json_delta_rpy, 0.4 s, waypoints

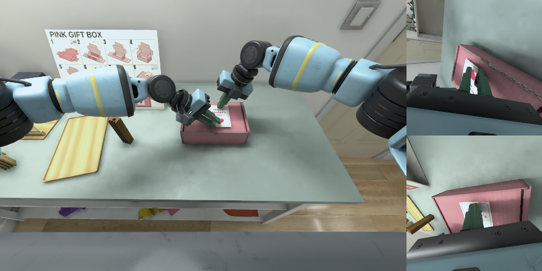R 639 -67 888, 4 40 -92, 1 -92 -40, 0. L 546 -39 895, 4 -74 -67, -5 67 -74, 14. Base. Head 0 53. Camera 194 0 1285, 60 0 -80, 0 -100 0

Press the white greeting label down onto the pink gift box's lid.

{"right": {"position": {"x": 0.1, "y": -0.2, "z": -3.8}, "rotation": {"roll": -0.2, "pitch": 0.1, "yaw": -0.1}}, "left": {"position": {"x": -0.8, "y": 28.8, "z": 22.0}, "rotation": {"roll": 0.0, "pitch": 0.2, "yaw": -0.1}}, "base": {"forward": -0.1, "left": 0.1, "turn_left": 0.0}}
